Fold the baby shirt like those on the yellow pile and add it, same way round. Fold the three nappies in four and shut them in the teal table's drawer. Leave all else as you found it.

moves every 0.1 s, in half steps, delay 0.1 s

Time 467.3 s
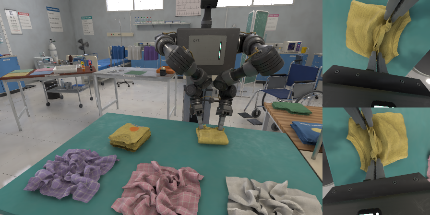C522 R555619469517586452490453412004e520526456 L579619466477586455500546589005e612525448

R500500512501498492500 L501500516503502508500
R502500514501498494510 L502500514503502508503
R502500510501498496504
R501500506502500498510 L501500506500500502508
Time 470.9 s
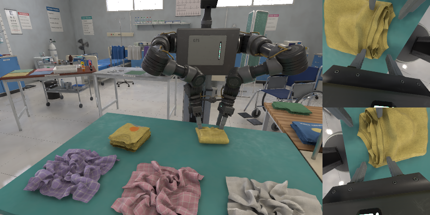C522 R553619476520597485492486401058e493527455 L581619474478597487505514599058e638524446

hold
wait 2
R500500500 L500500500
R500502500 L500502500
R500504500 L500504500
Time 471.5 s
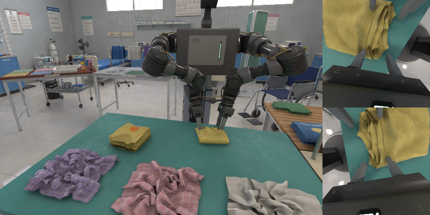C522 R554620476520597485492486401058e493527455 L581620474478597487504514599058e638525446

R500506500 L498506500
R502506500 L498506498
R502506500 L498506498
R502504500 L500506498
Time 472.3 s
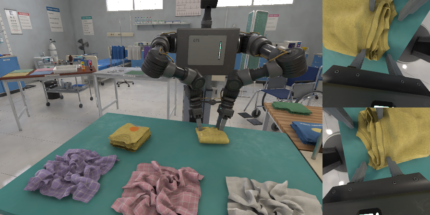C522 R554622475520597485492486401055e492529455 L580622474478597487505514599058e638527446

R502506500 L498508498
R502506500500500500495 L498506500500500500496
hold
L499504496
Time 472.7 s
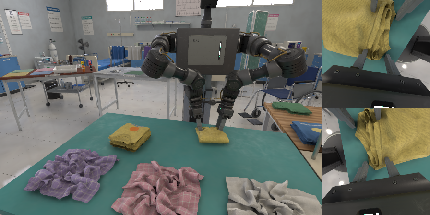C522 R554622476520597485492486401048e492530455 L580622474478597488505513599051e638527446

hold
R502504498500500500496 L499504496498500500495
hold
hold
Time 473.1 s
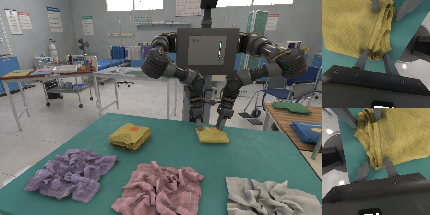C522 R554622476520597485492487401045e492530455 L580622474478597488505514599046e638527446

L500506498
R500504498498500500496 L500506498500500500496
hold
L500504498
hold
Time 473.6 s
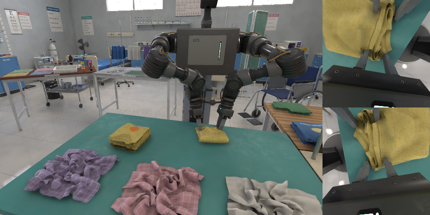C522 R554622475520597485492486401041e493530455 L580622474478597488505514599042e638527446

R500506498500500500496 L500504498498500500495
hold
R502504500 L500506500500500500500
hold
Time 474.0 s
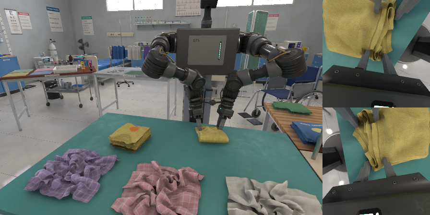C522 R554622475520597485493486401037e493530455 L580622474478597487505515599037e638528446

R502504500500500500495 L500506500502500500496
hold
R500504500
hold
R500504500500500500496 L500504502500500500495
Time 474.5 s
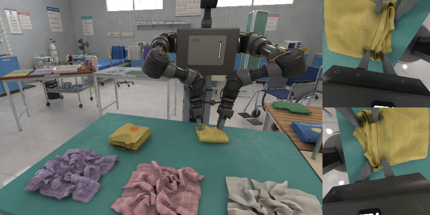C522 R554622475520597485493486401032e493530455 L580622473478597487505514599033e638528446

hold
L500506502
R500506500
R500504500500500500495 L500506502502500500495
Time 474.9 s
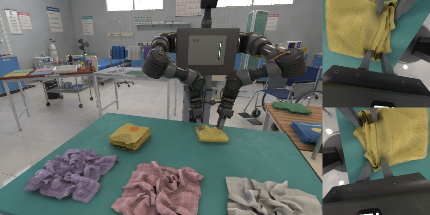C522 R554623475520597485492486401029e493530455 L580622473478597486504515599029e638528446

hold
R500504500
R500506500
R500506500500500500496 L500506502502500500496
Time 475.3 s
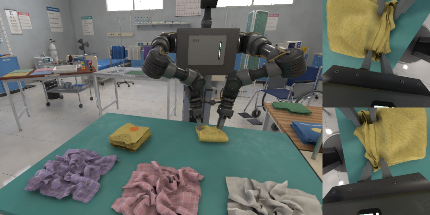C522 R554623475520597484492486401024e493530455 L580622473478597486504515599025e638528446

R500504500
L500506502
hold
R500506500502500500495 L500506502504500499494
hold
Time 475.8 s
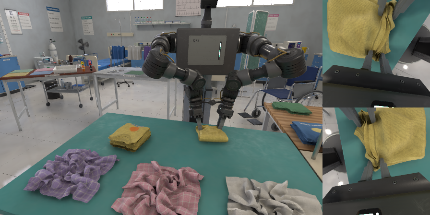C522 R554623475520597484492485401020e493530455 L580622473478597486504515599022e638528446

L500506502
hold
R498504502502500500495 L500506502502500500495
hold
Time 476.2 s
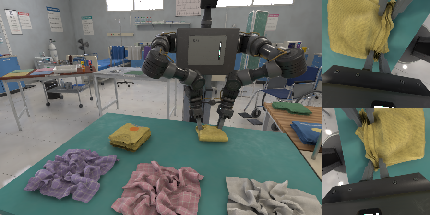C522 R554622475520597484492485401017e493530455 L580622473478597487504514599017e638527446

R500506502
hold
R500506502502498502495 L500506502500502500496
L500506502500502500504
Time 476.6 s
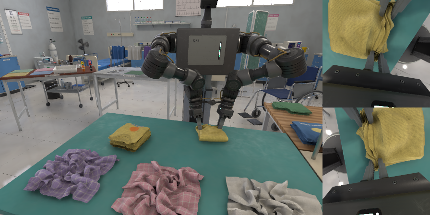C522 R554622475520597484492485401013e492530455 L580622473478597487504514599013e638527446

hold
L500506502502500500508
R498504502502500500497 L500506502502500500504
R498506502502500500497
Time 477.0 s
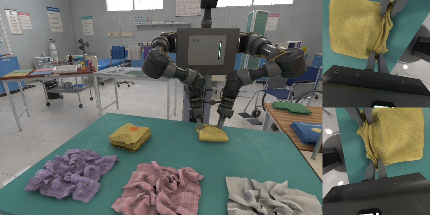C522 R554622475520597484493486401010e493530455 L580622473478597486505515599010e638527446

hold
R500506500
L500504500502500500490
hold
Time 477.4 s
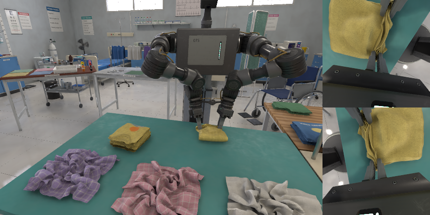C522 R554622475520597484493486401008e492530455 L580622474478597487505515599008e638528446

L500506500
hold
R500504502
hold
hold
R500506500
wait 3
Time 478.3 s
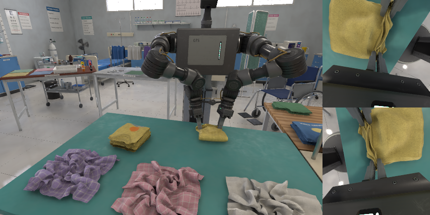C522 R554622475520597485493486401008e492530455 L580622474478597487504514599006e638527446

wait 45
R498498500498500500500 L502498500500500500500
R499488496 L502490498498500500500
R499478494496500501500 L501478494496500501500
R500470490 L498470490496500499500
R498464488496500501500 L498464488496500499500
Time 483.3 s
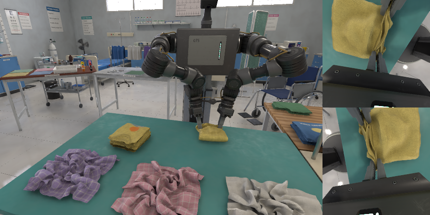C522 R554620475520597483493485401007e493528455 L580620473478597486504515599006e638526446

R498462486 L500462486
R497460484 L501462482
R499460480 L500460478
R500458474 L500458474
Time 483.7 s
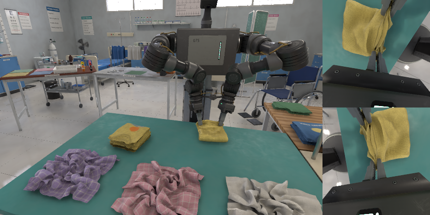C522 R554613472520596482493483402007e493521454 L580613471478596484504517598006e637519445

R497458472502500502500 L497458472502500500500
R497454468 L499456468
R496456464504500499500 L498456466504500499500
R498456464 L498454464e523450504
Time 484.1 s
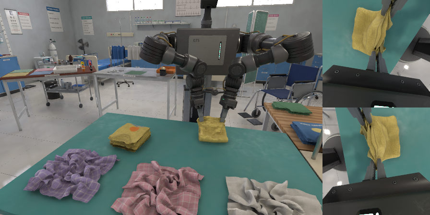C522 R553605467519597483493484402007e490513454 L580605465478597485504516599006e640511445

R498456464504500499500 L498456464504500499500e521452505
R498456464504500499500 L498458464504500499500
R496458464506500499500 L498458466506502501500
R498462464508500499500 L498460464506502501500
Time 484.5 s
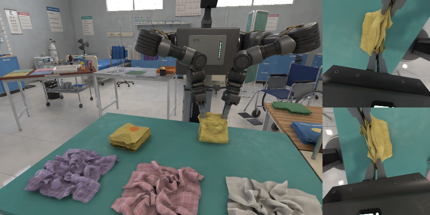C522 R553597460520597485493486401007e485506454 L579597459479597488504514599006e644502446

R498462462508500501500e483464507 L498462464508502501500
R498462462508498501500e485464507 L498462462508500499500
R498460464508498501500 L498460464510500498500
R497458468508500499500 L499458468508500499500
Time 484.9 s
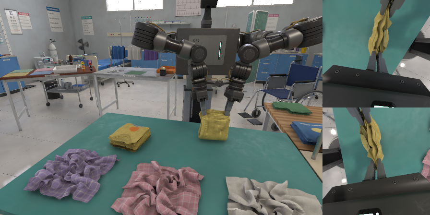C522 R553590453520597490493491401007e482500456 L579590452478597493505509599006e649497447

R498458474508500499500 L498458474508500499500
R498454476506500499500 L498454478506502499500
R499448480506498501500 L499448482506502499500
R499444484 L499444484
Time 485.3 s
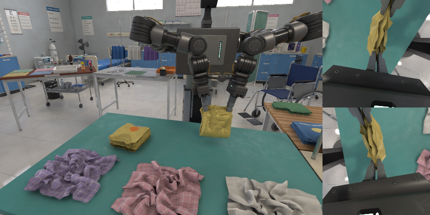C522 R552582448521598495493496400007e480494457 L578582446479598498506504600006e650491448

R500442486504500499500 L500444486504500499500e506456513
R498452490 L500452488504500499500
R499462492502500500500 L499462492
R499478496 L499478496502500500500
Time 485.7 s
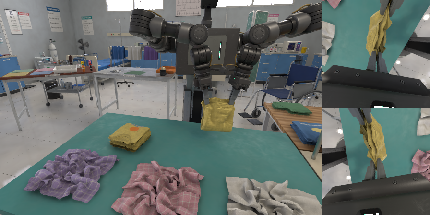C522 R552571445521598498494499400007e479488459 L578571443479598500506501600006e651484451

hold
hold
hold
R498500500
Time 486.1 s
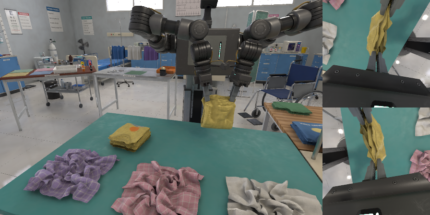C522 R552569444521598498494499400007e479486459 L578569443479598501506500600006e651482451

hold
hold
R498500500
hold
